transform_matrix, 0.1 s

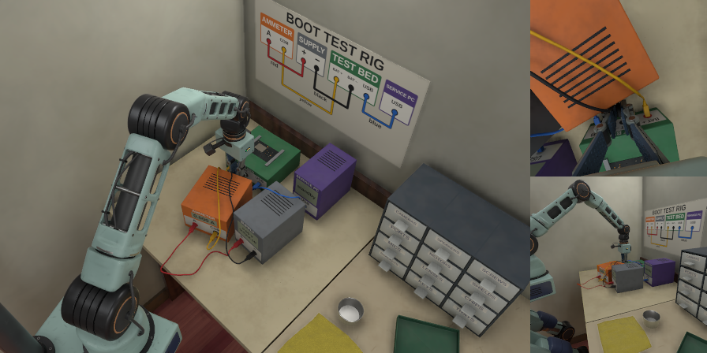R 606 -4 805, 0 0 -100, 31 95 0, 10. Base. Camera -216 -428 1902, 60 24 -76, 38 -92 1
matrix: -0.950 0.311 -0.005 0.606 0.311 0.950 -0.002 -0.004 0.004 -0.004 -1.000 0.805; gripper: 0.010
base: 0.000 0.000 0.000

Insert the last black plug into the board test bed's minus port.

matrix: -0.950 0.311 -0.001 0.604 0.311 0.950 -0.002 -0.003 0.000 -0.003 -1.000 0.795; gripper: 0.000
